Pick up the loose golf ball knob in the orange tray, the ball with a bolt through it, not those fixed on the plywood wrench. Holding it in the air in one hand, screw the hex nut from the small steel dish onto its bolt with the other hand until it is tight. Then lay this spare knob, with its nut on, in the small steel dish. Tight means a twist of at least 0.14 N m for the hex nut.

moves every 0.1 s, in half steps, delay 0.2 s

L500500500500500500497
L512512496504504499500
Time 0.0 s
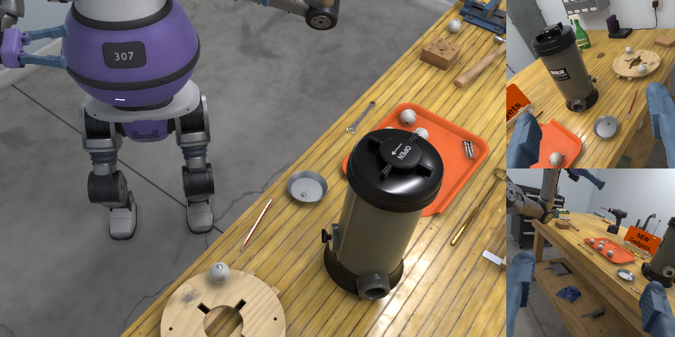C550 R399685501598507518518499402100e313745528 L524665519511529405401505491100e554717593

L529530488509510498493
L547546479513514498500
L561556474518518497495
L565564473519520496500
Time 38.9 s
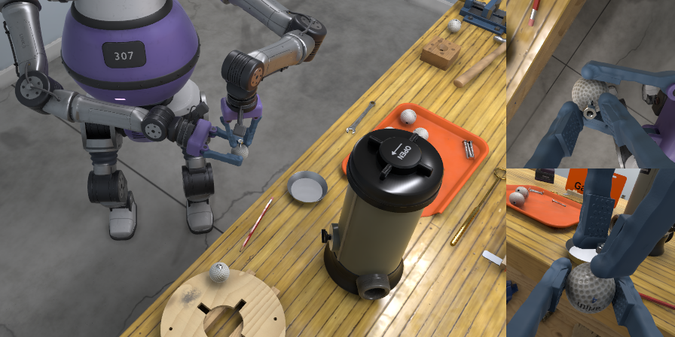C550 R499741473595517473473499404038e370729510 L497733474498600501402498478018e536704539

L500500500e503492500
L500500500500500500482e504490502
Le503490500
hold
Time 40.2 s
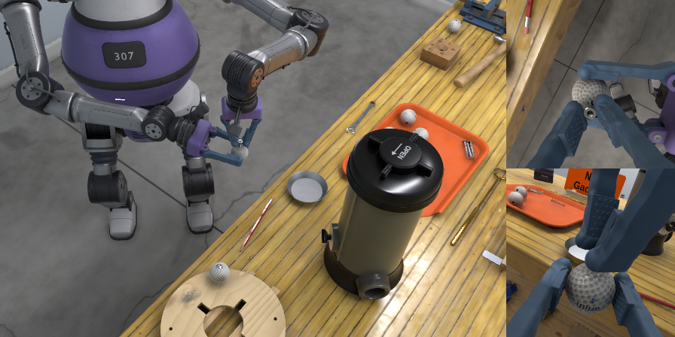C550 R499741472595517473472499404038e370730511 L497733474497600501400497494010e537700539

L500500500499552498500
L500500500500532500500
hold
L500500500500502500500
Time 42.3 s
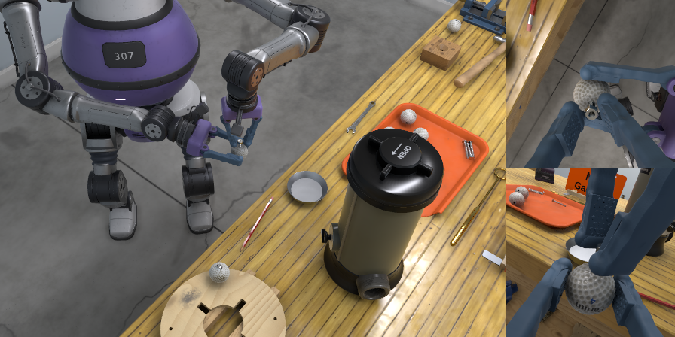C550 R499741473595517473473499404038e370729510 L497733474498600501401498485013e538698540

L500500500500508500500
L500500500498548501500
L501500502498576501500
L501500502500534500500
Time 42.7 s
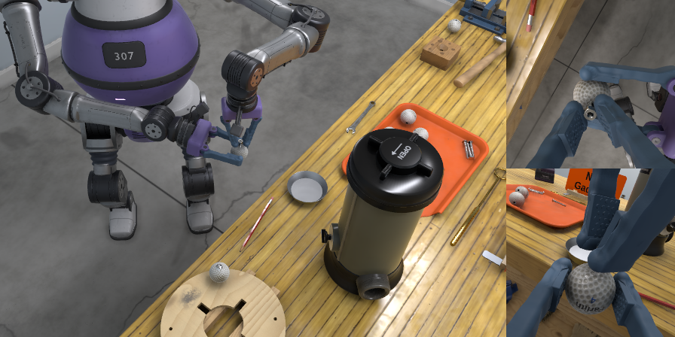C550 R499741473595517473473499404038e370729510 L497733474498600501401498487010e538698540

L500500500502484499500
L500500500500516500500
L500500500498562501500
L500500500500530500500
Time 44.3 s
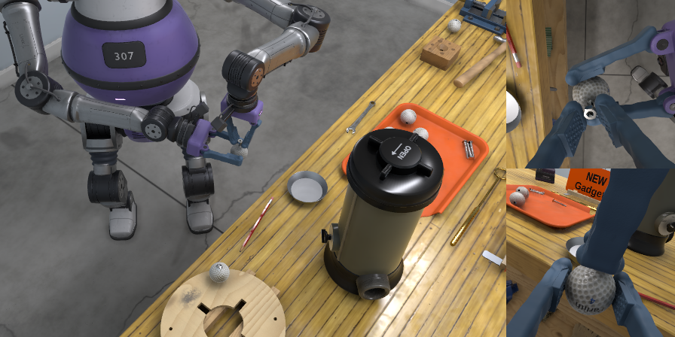C550 R499741473595517474473499404038e370729510 L497733474497600501407497537011e538698540

hold
hold
hold
L500496500
L500494500500496500500
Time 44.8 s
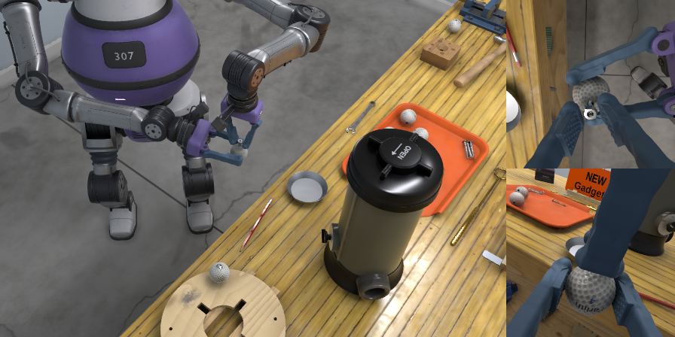C550 R499741473595517473473499404038e370729510 L497733474497600501407497536016e538698540

L500494500502472499500e501492502
L500498500502444499500
L500500500502430499500
L500500500500434500500
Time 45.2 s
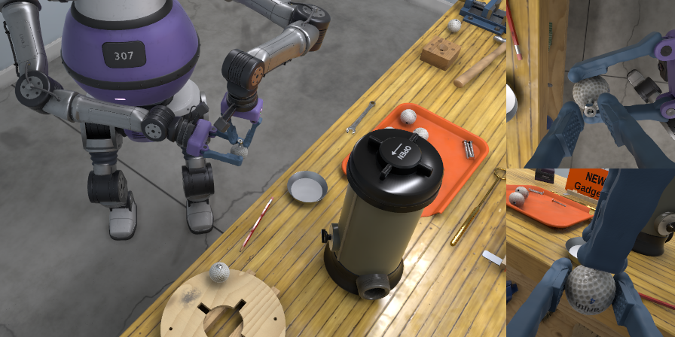C550 R499741473595517473473499404038e370729510 L497732474498600501402498522016e538697540

L500500500500460500500
L500500500500486500500
hold
L500500500500500500484
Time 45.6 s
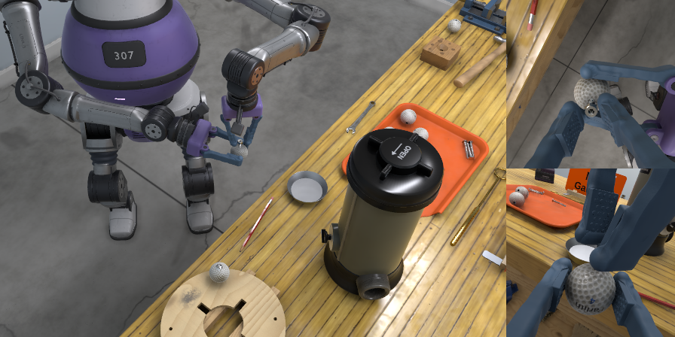C550 R499741473595517473473499404038e370729510 L497732474498600501401498484016e538697540

hold
hold
hold
hold
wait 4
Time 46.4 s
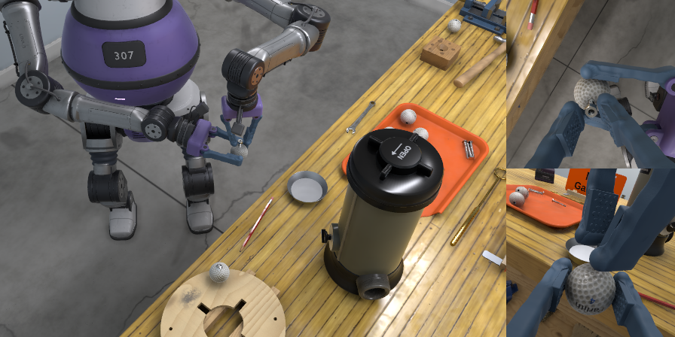C550 R499741473595517473473499404038e370729510 L497732474498600500401498483010e538697540

hold
hold
R502492499 L498510501
R502488499 L498514501
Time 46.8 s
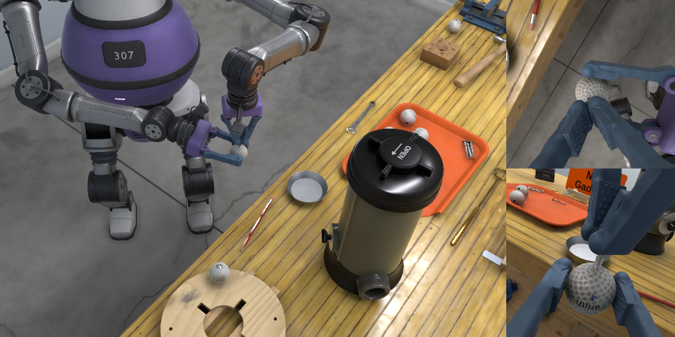C550 R499741473595518473473499404037e370729510 L497731474498600500401498483000e538697540

R503484500 L498516501
R501482502 L500518503
L500520503
hold
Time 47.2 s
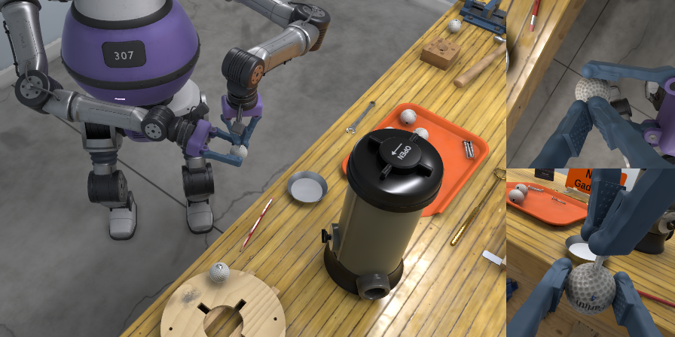C550 R499741472595519473473499404037e370729510 L497731473498600500401498483000e538697540

hold
R503488500 L500518503
R501494502 L500514503
R501498502 L498512501
R500502500 L498510501503500500510
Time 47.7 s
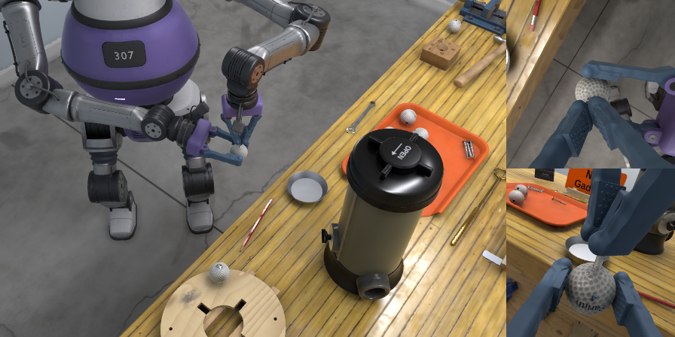C550 R499741472595518473473499404037e370728510 L498731473498600500401498483000e538696540

hold
hold
hold
hold
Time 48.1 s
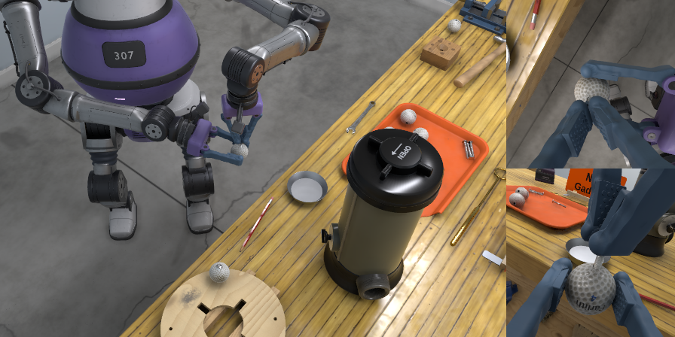C550 R500741473595517474473499404037e371729510 L497731474498600501401498483007e538696540

hold
L501512502
hold
hold
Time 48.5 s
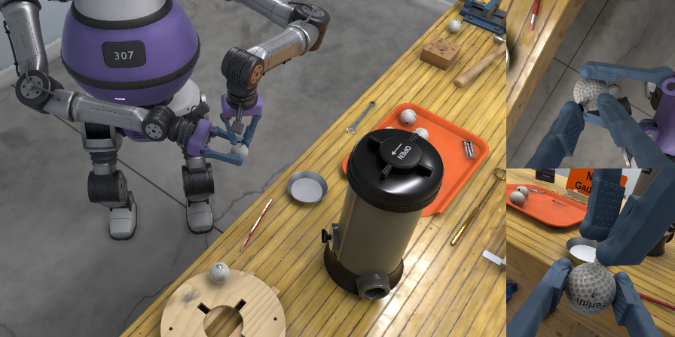C550 R500741473595518474473499404037e371729510 L497731473498600501401498483015e538696540

hold
L500506503
L500502503
L498498501
L498494501e503484500
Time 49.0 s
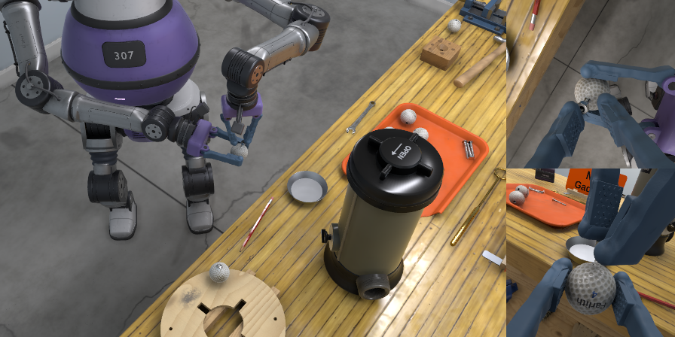C550 R500741473595518474473499404037e370729510 L497731474498600501401498483016e538696540

Re500504500 L498492501e505480504
L500490500e504488505
Le501492502
hold
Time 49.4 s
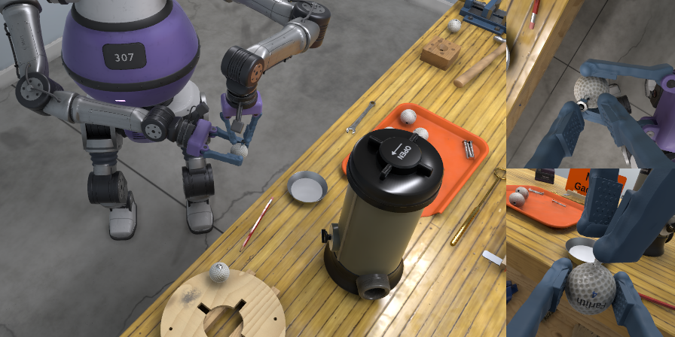C550 R499741472595517473473499404037e370730510 L497730474498600501401498483016e538694540

hold
hold
hold
L503496498502500509500
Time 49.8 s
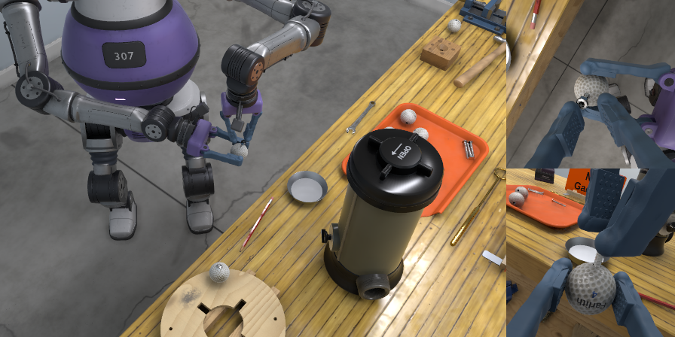C550 R500741473595517473473499404037e370729510 L497729474498600501401498483016e538693540

L506492495502500516500
L509496496506500521500
L508500497506500525500
L506502495504500522500
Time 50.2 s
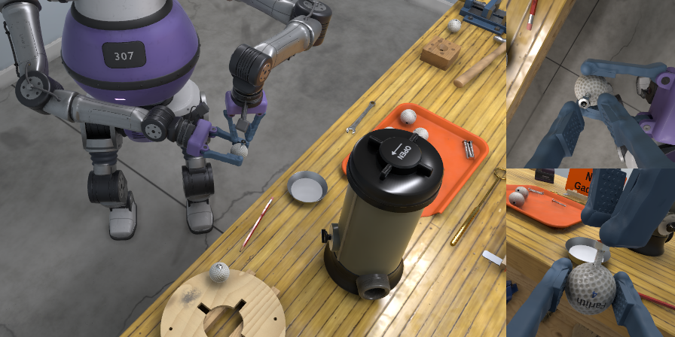C550 R500741473595517473473499404037e370729510 L498728473490599502402490483016e539693540

L506502498505494516500
L502500499512464506500
L502500499519430498500
L500500500521416494500
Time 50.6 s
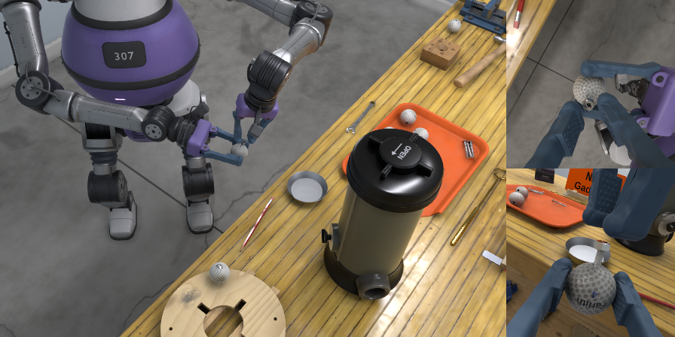C550 R500741473595517473473499404037e370729510 L500728472475597506405477477016e540695542

L500500500522414493500
L500500500522412493500
L500502500521418494500
L498506501513450498500
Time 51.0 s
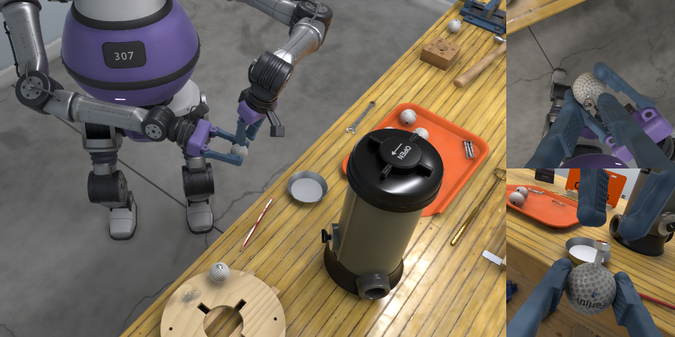C550 R500741473595517473473499404037e370729510 L500728472475597506438489423016e540695542

L496512501504482499500
L497512500
L498508501
L498506501
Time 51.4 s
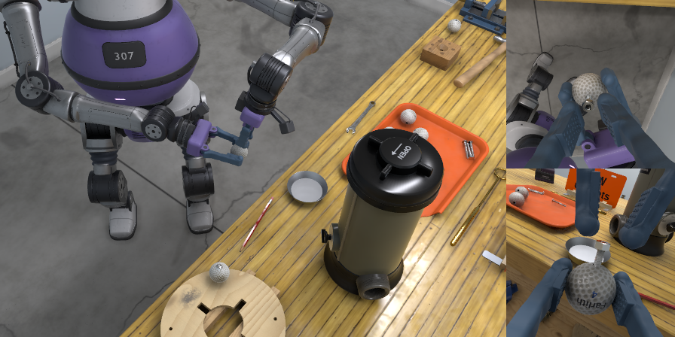C550 R500741473595517473473499404037e370729510 L499730472475597506465497407016e540695542

hold
L500500500
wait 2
L501500502
L502502503
hold
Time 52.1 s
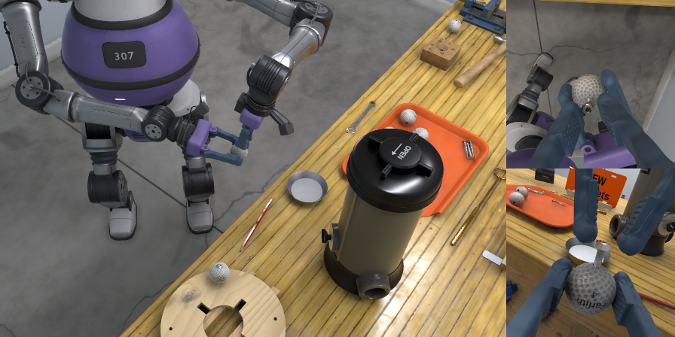C550 R500741473595517473473499404037e370729510 L499731473475597506464497407016e540696542

hold
L500500500500500500493
hold
hold
hold
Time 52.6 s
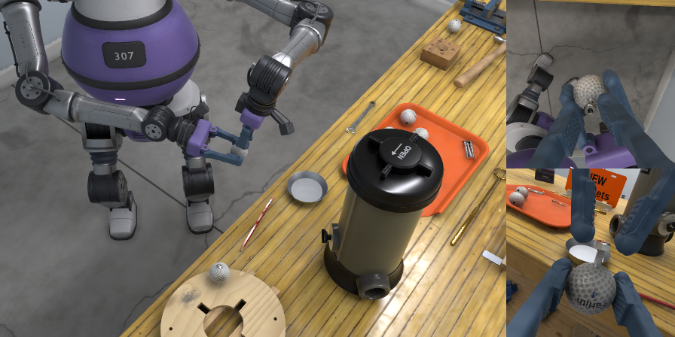C550 R500741473595517473473499404037e370729510 L499731473475597506464497407016e540696542

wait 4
R500498500 L498502501
hold
R500496500 L498504501
R503494500 L497506500
hold
L498506501
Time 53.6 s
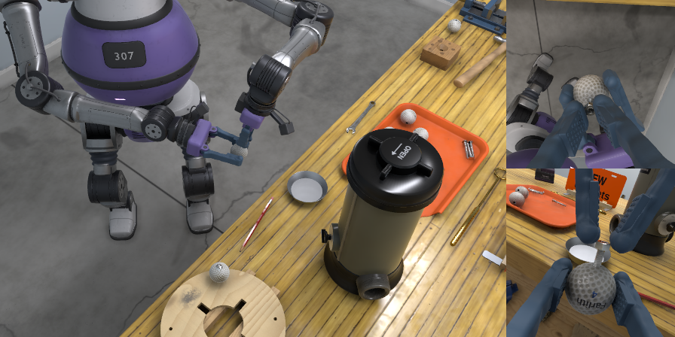C550 R499741473595518473473499404037e370729510 L499731473475597506464497407008e540696543

hold
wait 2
R500496500 L498504501
R500498500 L500502500
hold
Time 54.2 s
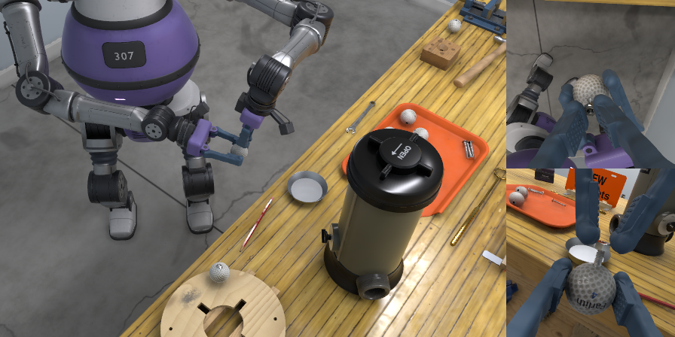C550 R500741473595518473473499404037e371729510 L499731473475597506464496407008e540696543

L500504500500500500506
hold
hold
hold
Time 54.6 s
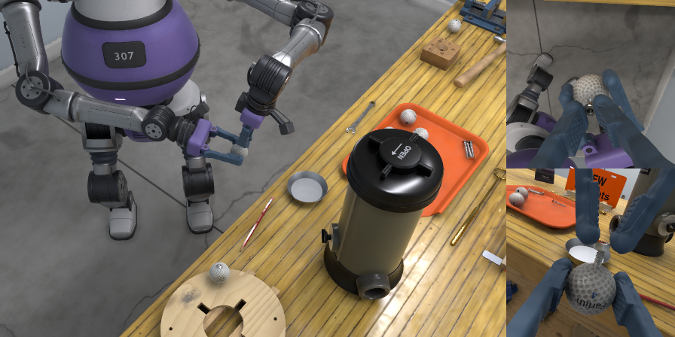C550 R500740473595517473473499404037e371729510 L499731473475597506464496407009e540696543

hold
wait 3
L500500500500500500495
hold
hold
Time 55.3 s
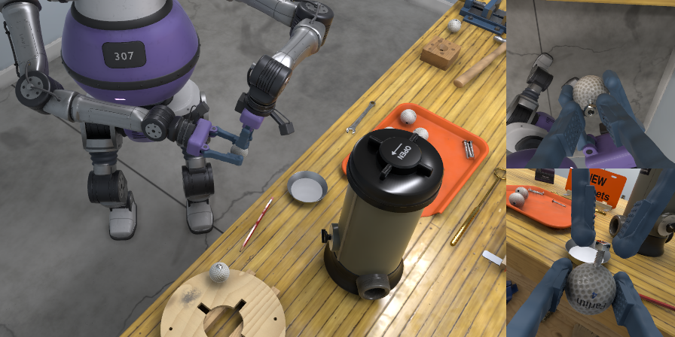C550 R500740473595517473473499404037e370729510 L499731473475597506464497407014e540696543

hold
hold
L500500500500500500497
hold
hold
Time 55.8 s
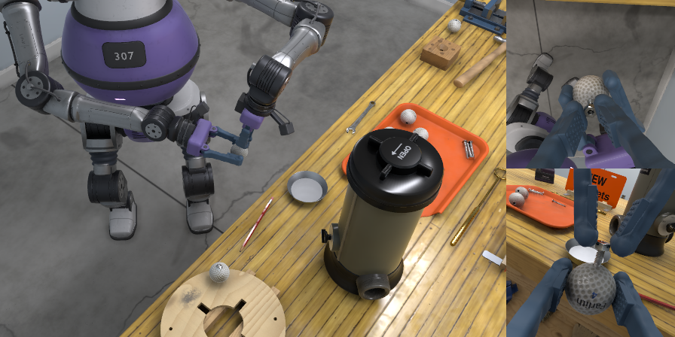C550 R500740473595517473473499404037e370729510 L499731473475597506464497407010e540696543

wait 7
R500498500 L500504500
R501494502 L498506501
R503492500 L498508501
R503490500 L498512501
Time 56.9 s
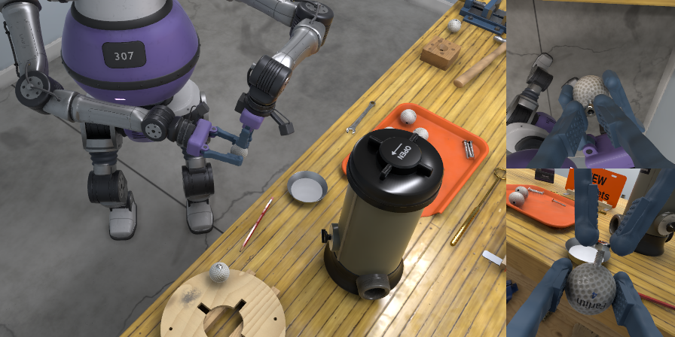C550 R500741473595518473473499404037e370729510 L499732473475597506464496407009e540696543

R503488500 L498514501
R503484500 L498516501
R506482501 L498518501
R506482501 L498520501
